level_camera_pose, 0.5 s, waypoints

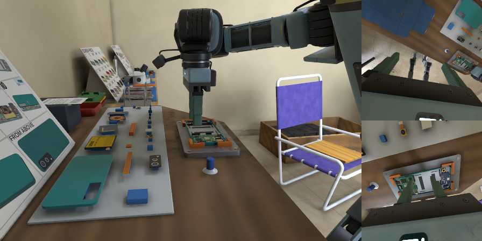R 34 175 590, 0 100 0, -11 0 99, 44. L 93 -59 235, 0 100 0, -35 0 94, 110. Base. Camera 226, 0 30 96, 100 1 0
R508544398500600500489500599044 L523485309500600500465500594110 B500500500

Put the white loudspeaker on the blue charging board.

R492544412500600500489500599038
